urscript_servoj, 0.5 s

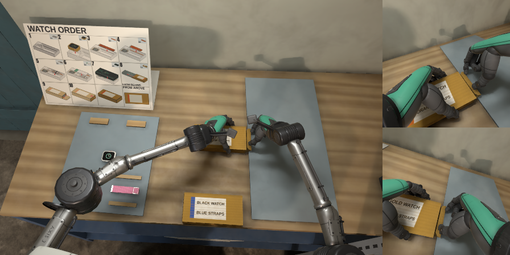R joints 77 63 -62 86 77 -63 39, 622 -322 36, -9 35 -93, 97 -18 -17, 23, tips 14 21 124, 15 75 125, 6 43 72, -10 40 64, -21 39 57. L joints 97 -9 -94 53 62 -44 79, 622 -246 29, -5 -48 -88, -100 10 1, 85, tips 14 8 124, 21 -92 126, 4 -92 126, -12 -91 122, -28 -96 107. Torso joints 173. Base. Camera 186 -154 907, 47 4 -88, 6 -100 -2
servoj([1.3486, 1.0976, -1.0755, 1.5048, 1.3472, -1.0920, 0.6769]) # right
rq_move(193) # right
set_thumb([0.014, 0.021, 0.124]) # right
set_index([0.015, 0.075, 0.125]) # right
set_middle([0.006, 0.043, 0.072]) # right
set_ring([-0.010, 0.040, 0.064]) # right
set_little([-0.021, 0.039, 0.057]) # right
servoj([1.6844, -0.1618, -1.6482, 0.9235, 1.0868, -0.7685, 1.3752]) # left
rq_move(28) # left
set_thumb([0.014, 0.008, 0.124]) # left
set_index([0.021, -0.092, 0.126]) # left
set_middle([0.004, -0.092, 0.126]) # left
set_ring([-0.012, -0.091, 0.122]) # left
set_little([-0.028, -0.096, 0.107]) # left
set_torso([0.173])
set_base([0.000, 0.000, 0.0000])

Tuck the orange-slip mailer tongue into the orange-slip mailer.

servoj([1.3433, 1.0844, -1.0724, 1.4851, 1.3780, -1.0897, 0.6190]) # right
rq_move(184) # right
set_thumb([0.015, 0.017, 0.124]) # right
set_index([0.016, 0.077, 0.126]) # right
set_middle([0.006, 0.043, 0.067]) # right
set_ring([-0.010, 0.041, 0.060]) # right
set_little([-0.020, 0.040, 0.054]) # right
servoj([1.6797, -0.1691, -1.6447, 0.9085, 1.0968, -0.7616, 1.3597]) # left
rq_move(69) # left
set_thumb([0.013, -0.032, 0.125]) # left
set_index([0.021, -0.075, 0.126]) # left
set_middle([0.005, -0.081, 0.125]) # left
set_ring([-0.011, -0.085, 0.122]) # left
set_little([-0.028, -0.094, 0.108]) # left
